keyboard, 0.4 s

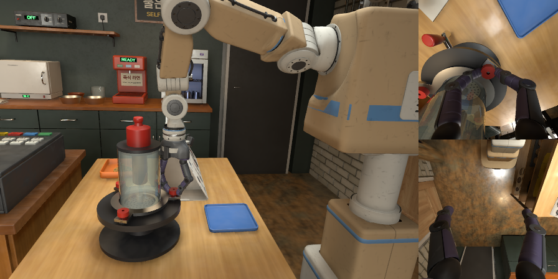R 590 6 1098, 0 100 0, -100 0 -10, 126, tips 0 -74 146, 0 74 147. L -85 348 702, 0 100 -1, 88 0 -47, 19, tips 0 18 145, 0 -18 146. Base. Camera 480, 1 27 96, 100 -4 0

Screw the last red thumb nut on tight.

L> e14 x15 thumb 0 2 3 index 0 -2 3
